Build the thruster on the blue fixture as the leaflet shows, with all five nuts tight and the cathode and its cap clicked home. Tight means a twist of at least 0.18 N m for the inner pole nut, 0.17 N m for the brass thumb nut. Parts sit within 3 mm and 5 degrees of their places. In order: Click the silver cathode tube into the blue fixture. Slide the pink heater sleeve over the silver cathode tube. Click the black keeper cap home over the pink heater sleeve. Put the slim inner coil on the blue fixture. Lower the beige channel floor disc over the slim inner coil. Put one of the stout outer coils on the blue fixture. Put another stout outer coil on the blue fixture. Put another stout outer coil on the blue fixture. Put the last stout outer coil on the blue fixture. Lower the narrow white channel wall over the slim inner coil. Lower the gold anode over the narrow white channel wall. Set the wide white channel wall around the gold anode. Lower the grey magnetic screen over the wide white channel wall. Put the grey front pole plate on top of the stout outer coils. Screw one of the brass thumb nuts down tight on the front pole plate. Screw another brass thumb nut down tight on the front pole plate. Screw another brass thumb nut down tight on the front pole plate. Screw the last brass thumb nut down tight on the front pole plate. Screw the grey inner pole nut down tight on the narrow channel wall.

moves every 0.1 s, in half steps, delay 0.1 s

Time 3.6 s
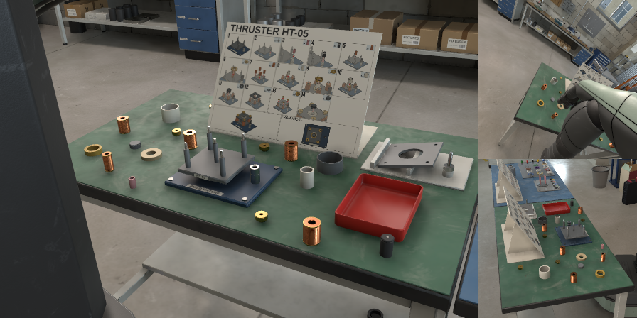C529 R359564484500600500569500572115t519487648i527625649m505626650r484626645e407532411

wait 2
Ri501500500m501500500r500488501
Ri502500500m502500500r500451492
Ri503500500m502500500r502430465
Rm502500500r503439438
Rr504471444
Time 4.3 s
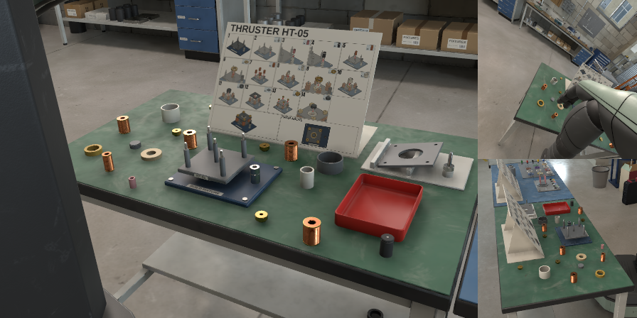C529 R359564484500600500569500572115t519487648i530625649m507626650r484564625e407532411

hold
hold
R501500505i500499500
R505500528t500504501i500494501m500496500r500500499
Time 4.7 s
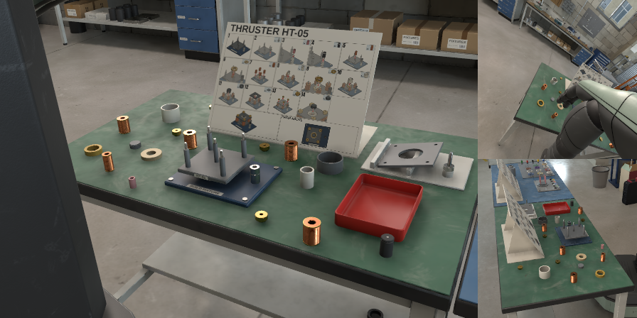C529 R359564484500600500569500572115t519487647i530625649m508626650r487548581e407532411

R513502554t500507501i500491501m500493500
R536504574t500510501i500489500m500490500
R560510581t500510500i500489500m500489500
R581512560t500510500i500490500m500489500
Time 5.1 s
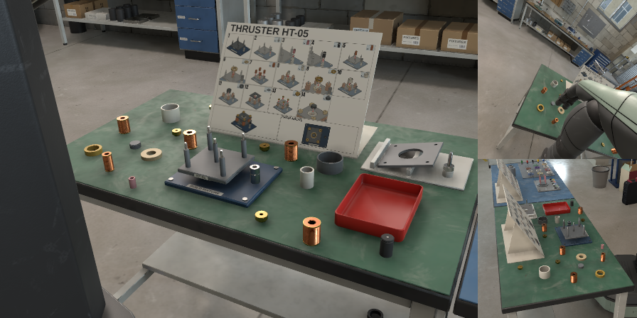C529 R364565496501600499569500572100t520496649i530613650m508617650r487548580e411528419

R592516532t500511500i500490500m500489500
R597518512t500511500i500489500m500489500
R603518502t500511500i501489500m500489500
R607520499t500511500i501489500m500489500
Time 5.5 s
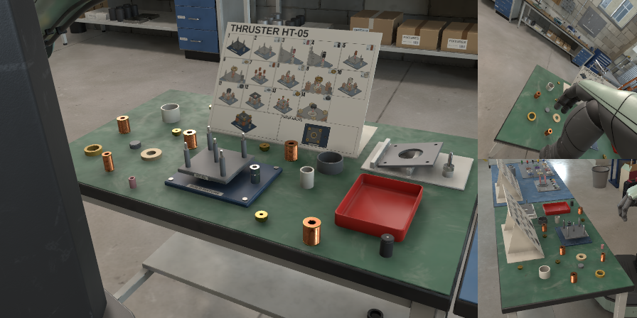C529 R385568503500600500569500572074t520509649i530600650m508603650r487548580e424545420

R614524499t500510500i500489500m500489500
R617524498t500510500i500495500m500490500
R617522498t500508500i500496500m500495500
R617520498t500502500m500497500
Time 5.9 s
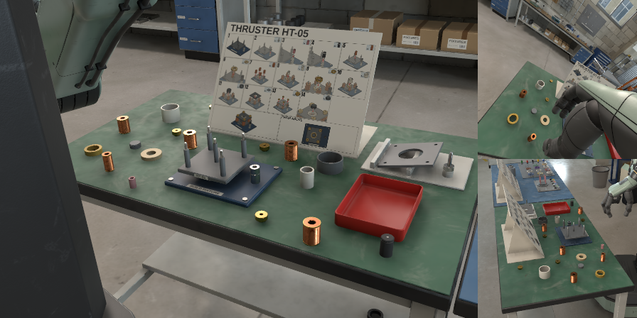C529 R410573502499600500569500572049t520521649i531589650m508590650r487548580e439559417

R617522498499502497500t500498500i500499500
R617524498t500504499i499497499m500496499r500500499
R617522498t500501500i499500500m500499500r499500500
R617522498t500502500i500499500m500499500
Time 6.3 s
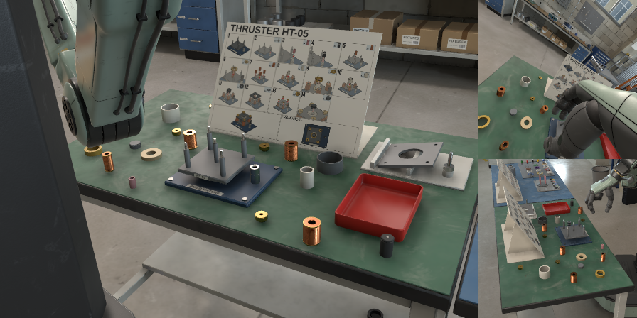C529 R436578502500600500570500572044t520524648i530587650m508587649r487548579e453569413

R617522498i500501500m500501500
R617522498500502500500
R615520497i500501500r501500500
R617522498
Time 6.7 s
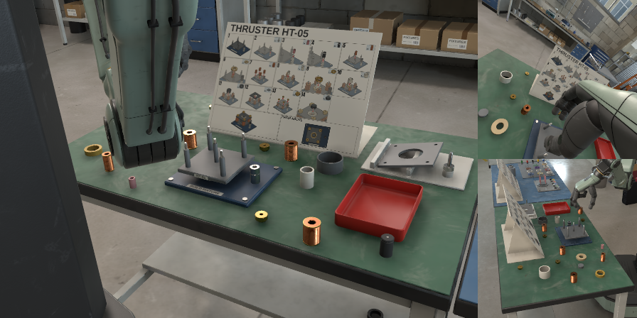C529 R462583501499600500570501571044t520524649i530587650m508587649r486548580e467576409

R617522498
R617520498
R615522497
R616522495
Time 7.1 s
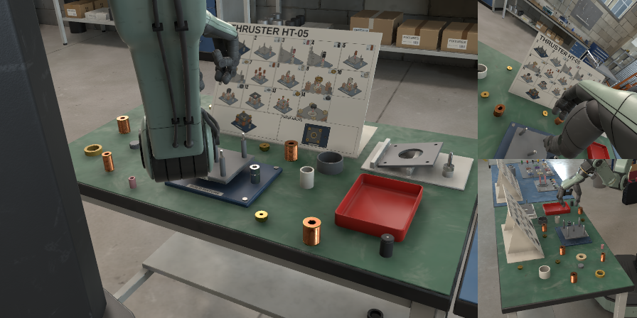C529 R488587500499600500570501571044t520524649i530588650m508587649r487548580e479579405

R616522491501502498500
R615520488
R615520485
R614520482
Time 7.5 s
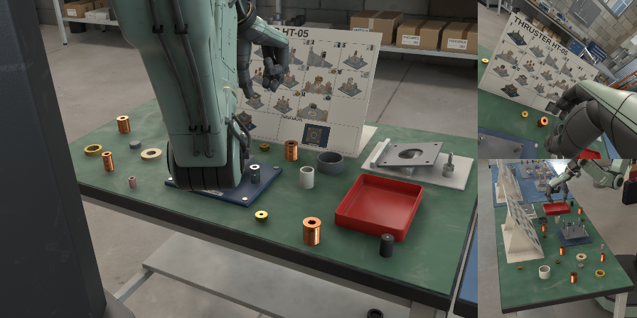C529 R513592498499600500570501571044t520524649i530588650m508587649r487548580e489581401

R614522478
R613522475
R613520475
R613520475
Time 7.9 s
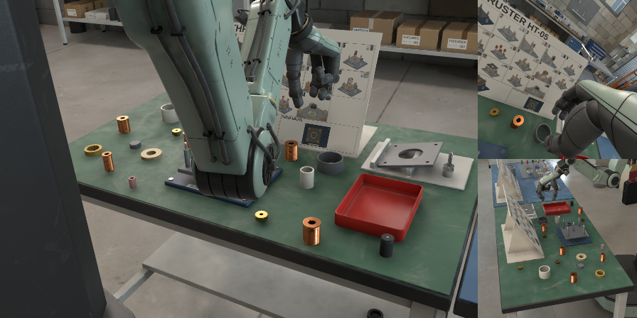C529 R538597493499600500570501571044t520524649i530588650m508587649r487548580e498582397

R613520475
R613522475501502498500
R613522475
R613520475
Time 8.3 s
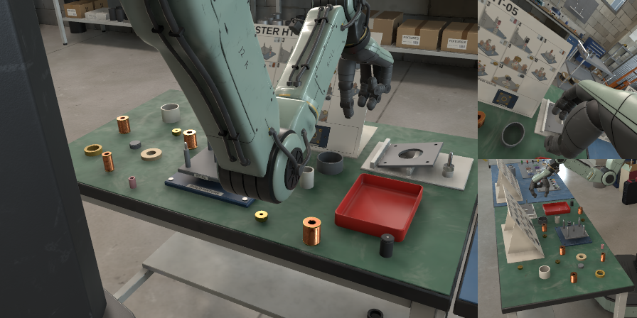C529 R564602487499600500571501571044t520524649i530588650m508587649r487548580e507580396

R613520475
R613520475
R612522477
R605526477
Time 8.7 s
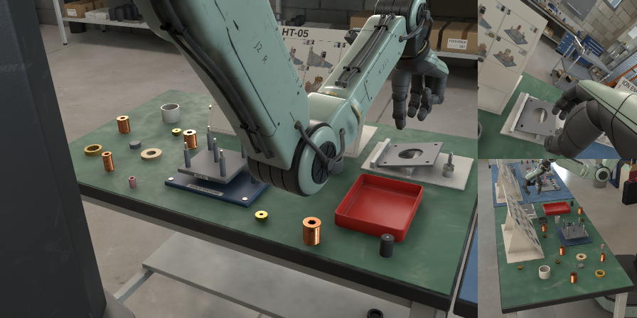C529 R589607481499600500571501570044t520524649i530588650m508587649r487548580e519576396

R590532480
R565536487
R534538494
R510532499
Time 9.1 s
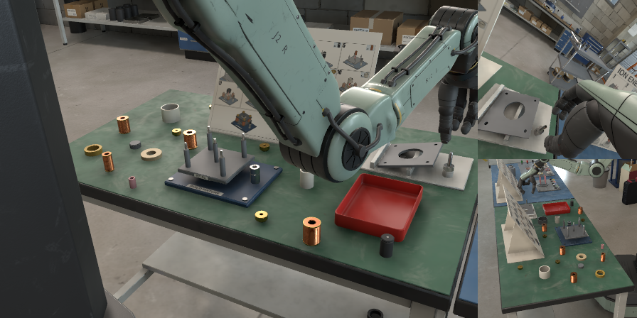C529 R607614477499600500571501570044t520524649i530588650m508587649r487548580e526573396

R499516502
hold
R499498502
hold
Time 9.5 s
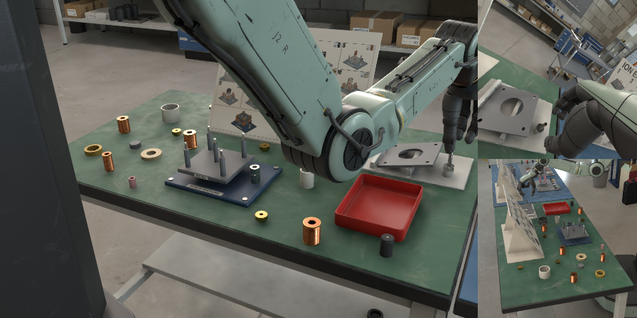C529 R607617477500600500571500570044t520524649i530588650m508587649r487548580e526573396

R498504503t500503500i500497500m500498500
R495514509t500505500i500495500m500496500
R495528513
R495540513t500504500i500495500m500496500
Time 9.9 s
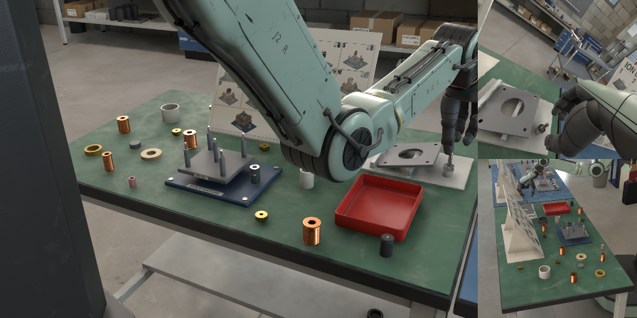C529 R607621479500600500571500570037t520528649i530583650m508584649r487548580e526573396

R496548511t500504500i500495500m500496500
R499552506m500496500
R499546502t500504500i500495500m500496500
R500534500t499504500i500495500m500496500
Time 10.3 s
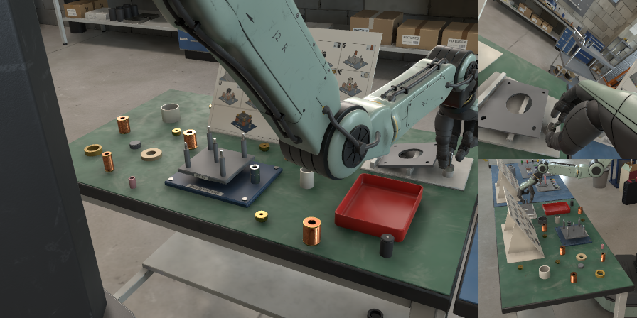C529 R606631480500600500571500570028t520532649i530578650m508580649r487548580e525573397

R500522500t499504500i500495500m500496500
Rt500504500i500495500m500496500
Rt500504500i500495500m500496500
Rt500504500i500495500m500496500
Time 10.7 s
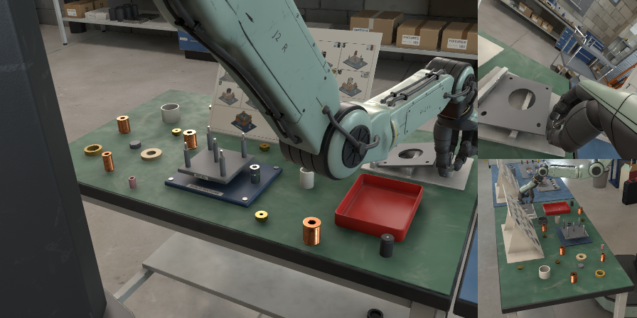C529 R606634480500600500571500570017t520537649i531572650m508575649r487548580e525573397

Rt500504500i500495500m500496500
Rt500502500i500499500m501500500
Rt500505498i500498499m500499499r500500499
R499500497t501513496i499495498m500495498r500500497
Rt502523492i498489496m499490496r500500496
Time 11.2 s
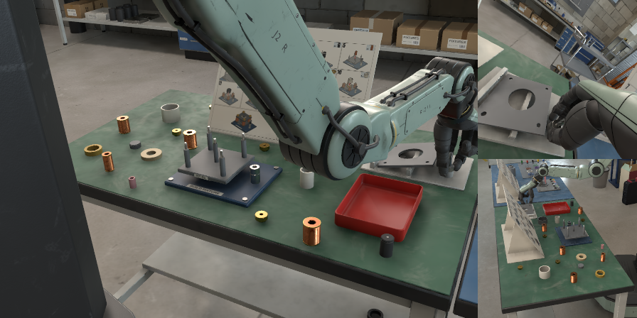C529 R606634480500600500571500570015t519538649i531570650m508574650r487548579e525573397

R502498497t503529488i497485493m499486493
R501496498t503528489i497485494m499486493r500500497
R501486498t503528489i497484494m499484493r500500497
R498464499r500500497
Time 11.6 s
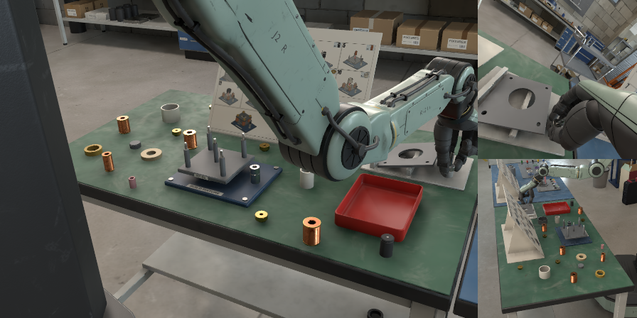C529 R606634480500600500571500570011t520542648i531570650m507573649r487549575e525573397

R478452499r500500497
R436456500500496500500m500485493r500501497
R401468500500494500500
R383478499500492500500r500501497
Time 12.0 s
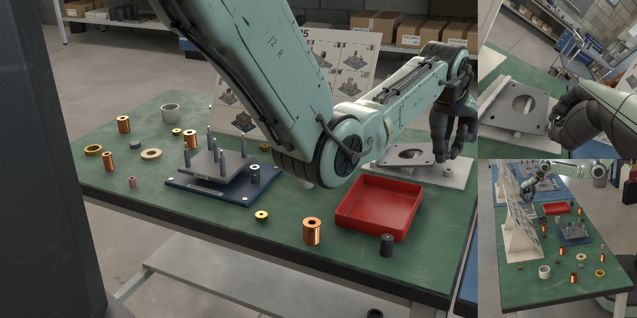C529 R597625480500600501570499572010t519541648i531568650m507572649r487549571e517578393

R377486501497492501500
R377490501497490501500
R377492501499490502500r499502499
R378492499498490503500
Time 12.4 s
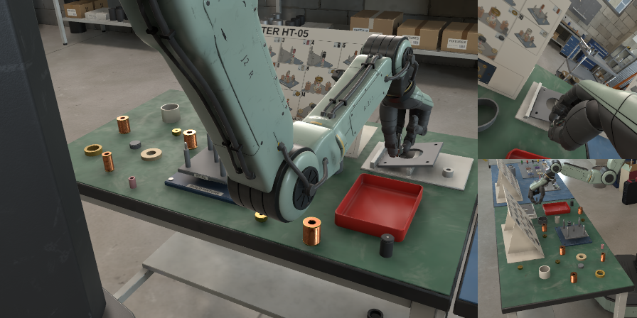C529 R571621480501600500565499576010t519541648i531568650m507572649r487550569e503585386

R375492500498488503500
R375492500499488502500
R377492501501488503500
R377492501501488503500
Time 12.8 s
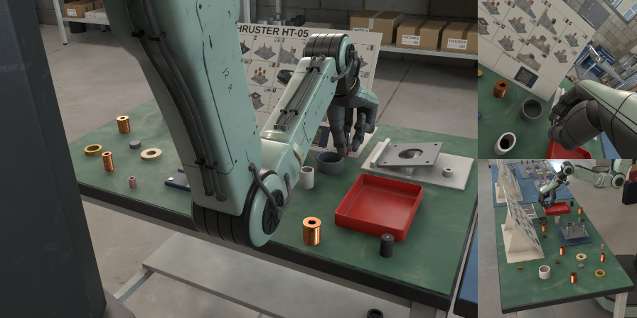C529 R540619480501600500558499581010t519541648i531568650m507572649r486552568e492588378

R378492499499490502500
R376494498499490502500
R382498501499492502500
R396504500499494502500
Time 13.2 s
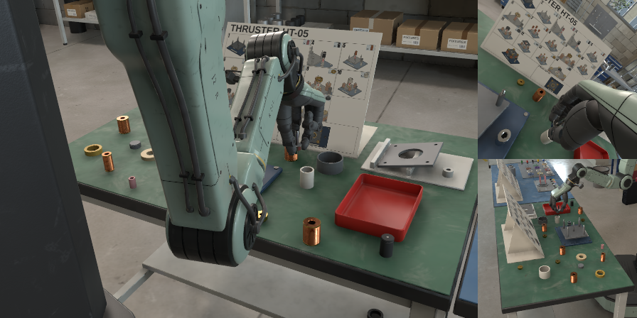C529 R517617480501600501553499585010t519541648i531568650m507572649r486552568e486590373

R419514500499494502500
R452526500
R478528501
R493516500
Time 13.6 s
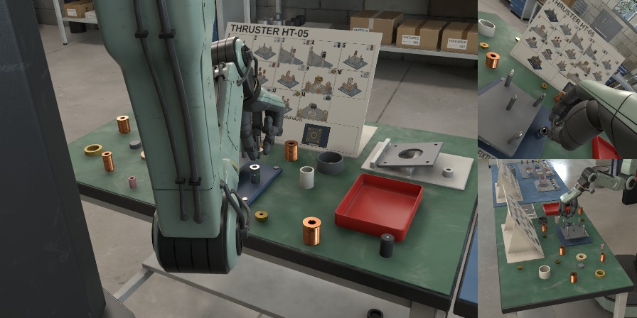C529 R502621480501600500551499586010t519541648i531568650m507572649r486552568e484590370

hold
hold
hold
R498500499501500503500
R498502496500500504500
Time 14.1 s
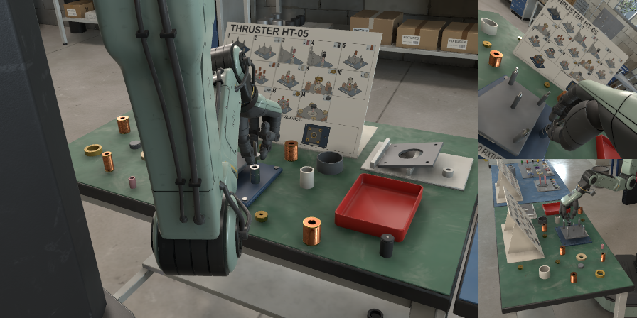C529 R502622480500600500550500586010t519541648i531568650m507572649r486552568e483590370

hold
R498504499
R500510500
R500516500
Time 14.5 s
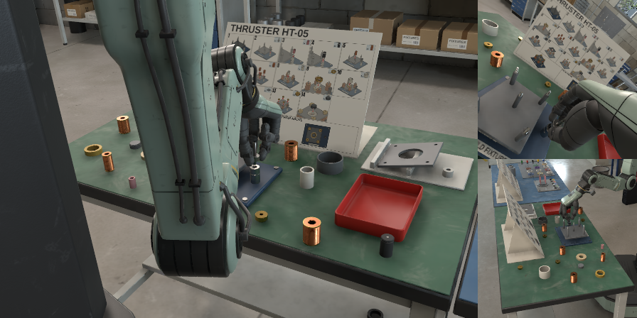C529 R501623480499600500551501586010t519541648i531568650m507572649r486552568e483590369

R500518500
R500518500
R500514500
R500508500
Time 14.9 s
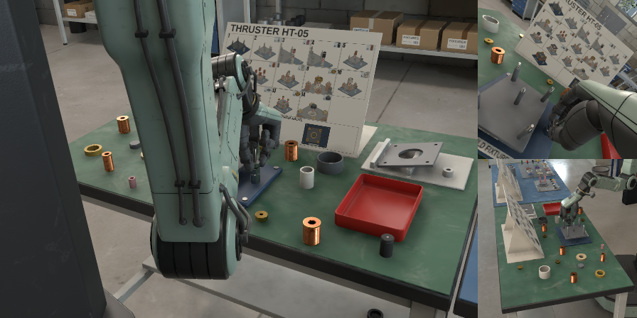C529 R501627480499600500550501586010t519541648i531568650m507572649r486552568e483591369

R500510500
R500512500
R500512500
hold
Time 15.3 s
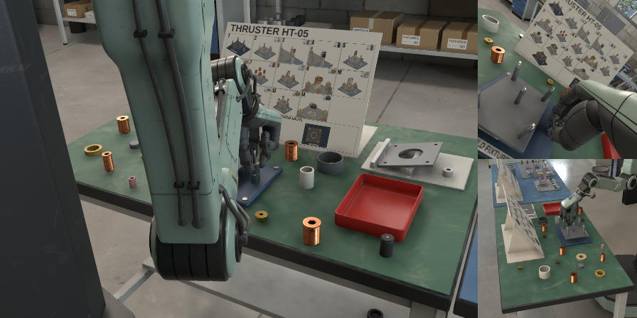C529 R501627480499600501551500586010t519541648i531568650m507572649r486552568e483591368

hold
R500506500
R500500500
R500496500
R500494500
R500494500
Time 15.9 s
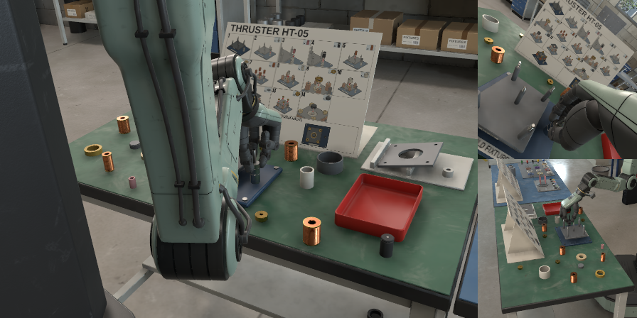C529 R501627480499600500551501586010t519541648i531568650m507572649r486552568e483591369

hold
Ri496485494r500500499
hold
Rt503522492i497488495m500489495
Rt501508498i500496499m500496499r500500501
R500494500500502500500t500499500i501500500m500501500r500500501
R500496500500504500500
R500496500500504500500i500501499
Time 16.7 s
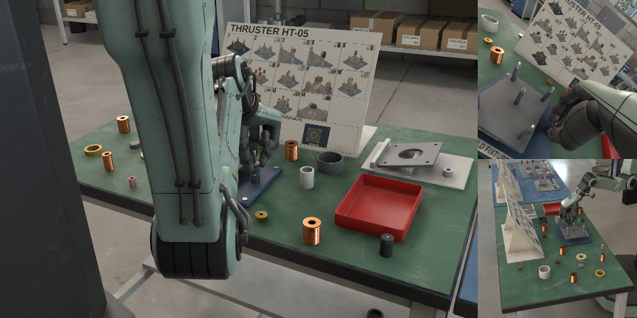C529 R501627480499600500552501586014t519538649i531569650m507574650r486552568e483591369

Rt500500499m500501500
R501496498500502500500t500498500i500503500m500503500
R501474498t500494500i500510500m500507500r500499503
R498448499t500492500i499513500m501508500r500498507
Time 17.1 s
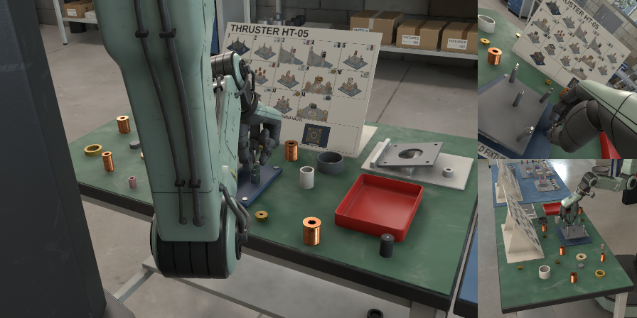C529 R502624480499600500553500585020t519536648i531573650m507577650r486551569e483590370

R488426500t500494500i499509500m501505500r501497508
R474418501500498500500t500498500i500503500m501501500r501498507
R440440505500494500500r500499505
R405470505497490501500r500500503
